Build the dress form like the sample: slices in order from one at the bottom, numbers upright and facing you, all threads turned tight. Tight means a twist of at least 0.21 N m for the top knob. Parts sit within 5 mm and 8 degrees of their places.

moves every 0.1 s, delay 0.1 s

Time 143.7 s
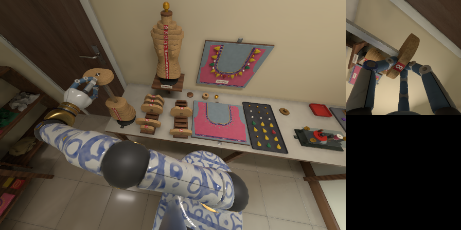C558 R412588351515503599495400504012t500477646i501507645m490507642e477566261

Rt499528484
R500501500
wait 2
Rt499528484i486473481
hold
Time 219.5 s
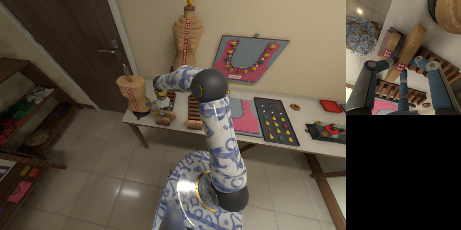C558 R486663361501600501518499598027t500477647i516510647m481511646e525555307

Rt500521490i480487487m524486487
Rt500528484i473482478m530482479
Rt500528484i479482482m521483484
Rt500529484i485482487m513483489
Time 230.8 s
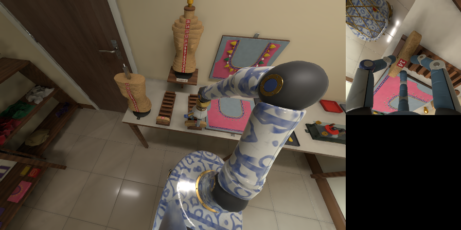C558 R540664343500600500509500600038t500472646i523513646m477514647e558541292

hold
hold
hold
R500500500t500505500i497498500m504497500
R500501500
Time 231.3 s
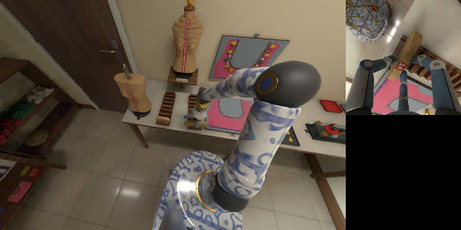C558 R540666343500600500510500600038t500472646i523513646m477514647e558542293

R500502500i496498500m504497500
Rt500505500i496498500m504497500
Rt500505500i496498500m504497500
Rt500499500i496497500m505497500
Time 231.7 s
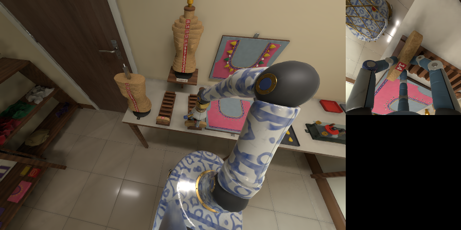C558 R540667343500600500510500600029t500477647i519512646m481511647e558542294

Rt500499500i496497500m500499500
Ri498498500
Rt500513496i490493495m511492494
Rt500522490i480487487m523486486
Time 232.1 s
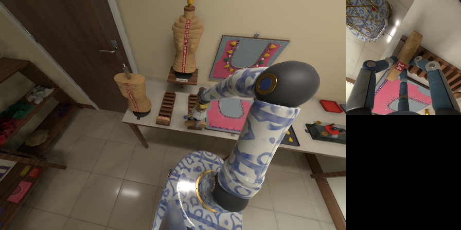C558 R540667343500600500510500600026t500476647i516510647m483511647e558542294

Rt500529485i473482479m531481478
R500500500t500527485i477483481m525482480
Rm519483483
Rt500527485
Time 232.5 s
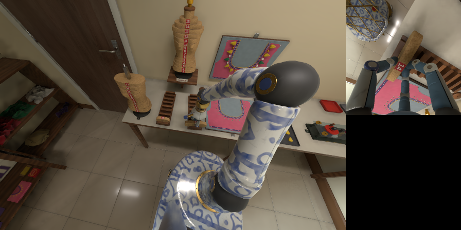C558 R540667343500600500510500600012t500479647i506509642m495509642e558542294

R500498500
R500491500
R500481501
R497471502501500500500
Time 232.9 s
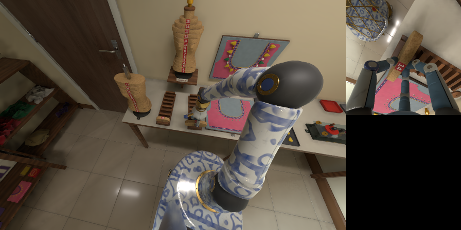C558 R540664343500600500510500600012t500479647i506509642m495509642e558541293

R493463503503500499500
R483459506506500498500
R473457509509500497500
R466459510512501496500
